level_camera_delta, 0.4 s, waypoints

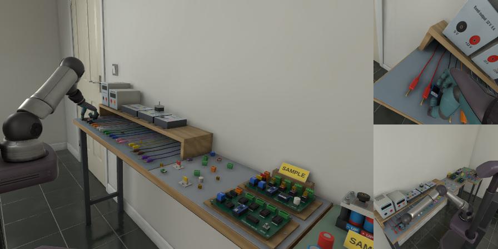R -602 373 1423, -1 100 -1, 75 2 66, 20, tips 17 22 107, 17 71 107, 6 43 74, -10 40 66, -21 39 60. Base. Camera 375, 1 24 97, 100 -6 0

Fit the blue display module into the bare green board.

R500499500500500500492t501505500i501495500m499500500r500500500l500500500 B500500500
